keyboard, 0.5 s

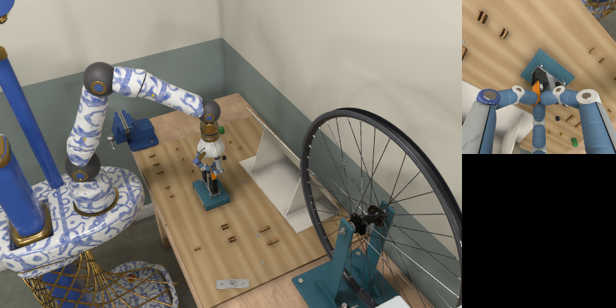R -106 962 1013, -3 100 1, -54 -3 84, 4, tips 0 -11 133, 9 5 132, -8 5 133. Base. Camera 1140, -3 66 75, 100 4 0

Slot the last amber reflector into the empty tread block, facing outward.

> f6 s1 x4
